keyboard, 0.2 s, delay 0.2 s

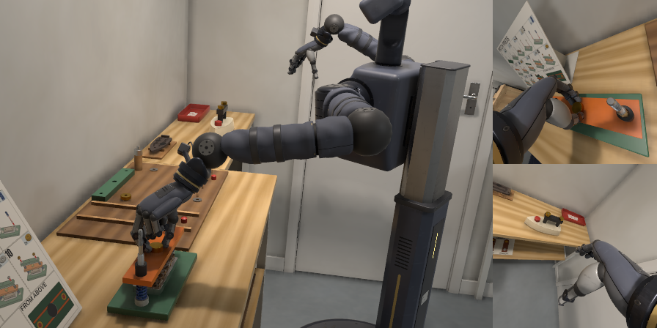R 239 342 2043, 0 100 0, -77 0 63, 96, tips 15 -12 123, 21 106 124, 4 106 125, -13 107 122, -28 104 102. L -157 523 963, -1 100 -4, 90 3 43, 21, tips 15 -27 124, 24 -62 126, 6 -64 125, -10 -42 56, -22 -42 50. Base. Camera 621, 2 33 94, 100 -6 0

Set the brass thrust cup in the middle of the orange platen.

L> r9 z11 thumb 0 5 0 index 0 -6 0 middle 0 -4 0 ring 0 1 1
